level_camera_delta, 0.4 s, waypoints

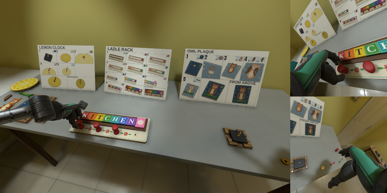R 474 224 183, 0 100 -1, 84 1 54, 96, tips 15 -12 123, 21 106 124, 4 106 125, -13 107 122, -28 104 102. L -328 436 356, -4 100 1, 25 2 -97, 38, tips 15 -21 125, 24 -73 126, 6 -74 125, -10 -41 66, -21 -40 59. Base. Head 11 32. Camera 494, -2 63 77, 100 3 0

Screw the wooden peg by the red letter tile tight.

R500500500t500500500 L500500500503418499486t501489498i500508500m500506499r500500499l500500500 B500500500 E500500
